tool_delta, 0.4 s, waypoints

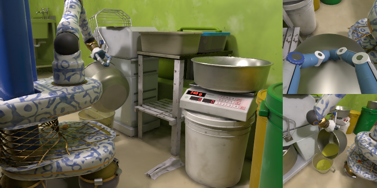R -209 217 1443, 52 56 -65, -85 41 -33, 0, tips 0 -6 141, 6 2 142, -9 4 148. Camera 769, 0 26 96, 100 -1 0

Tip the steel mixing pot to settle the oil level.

R503499497500499500511t500510494i482490486m529485476
